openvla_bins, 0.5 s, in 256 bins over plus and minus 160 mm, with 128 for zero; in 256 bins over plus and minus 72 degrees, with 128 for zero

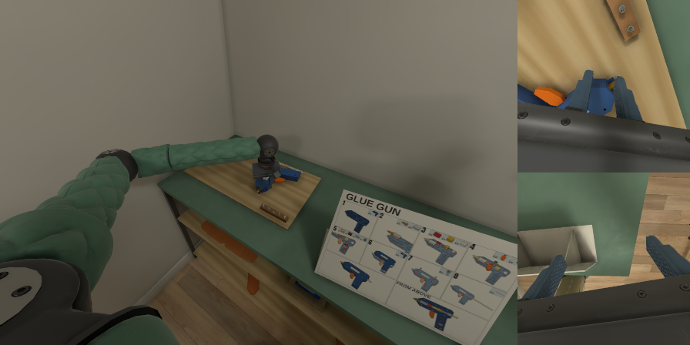R 724 57 408, 0 76 65, 94 22 -26, 110. L 31 60 851, 0 76 65, -98 13 -15, 30. Base. Head 20 40. Camera 1479, 0 -76 -65

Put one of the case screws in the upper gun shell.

128 128 128 128 128 128 255 121 158 95 128 104 108 52 128 128 128 128 128
